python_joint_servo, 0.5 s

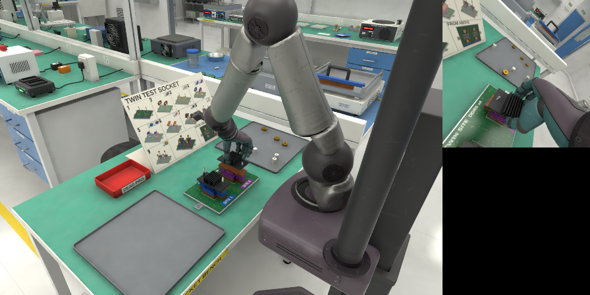R joints -36 28 -37 126 -37 37 123, 397 -95 105, 1 -2 -100, 2 -100 2, 46, tips 15 16 124, 21 77 126, 4 77 126, -12 70 122, -27 72 110. Torso joints 674. Base. Camera -96 616 680, 52 -67 -53, -79 -62 1
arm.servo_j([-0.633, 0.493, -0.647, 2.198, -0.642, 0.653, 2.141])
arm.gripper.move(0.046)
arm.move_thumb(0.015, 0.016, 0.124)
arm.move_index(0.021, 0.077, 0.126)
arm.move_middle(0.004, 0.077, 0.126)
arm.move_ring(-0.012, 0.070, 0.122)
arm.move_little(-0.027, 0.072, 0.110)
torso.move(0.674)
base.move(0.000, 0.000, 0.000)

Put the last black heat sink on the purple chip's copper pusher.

arm.servo_j([-0.631, 0.503, -0.645, 2.197, -0.641, 0.646, 2.144])
arm.gripper.move(0.031)
arm.move_thumb(0.016, 0.038, 0.120)
arm.move_index(0.020, 0.064, 0.124)
arm.move_middle(0.005, 0.068, 0.124)
